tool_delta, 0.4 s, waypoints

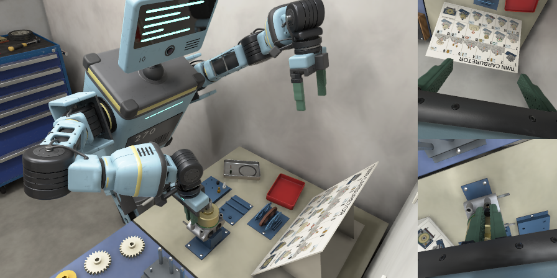R -28 709 608, 7 100 6, -69 0 72, 10. L 282 360 719, 24 95 -22, 67 0 74, 110. Base. Camera 833, 2 57 82, 100 -3 0

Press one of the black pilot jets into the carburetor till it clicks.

R501500509499499500490 L500500500 B500500500
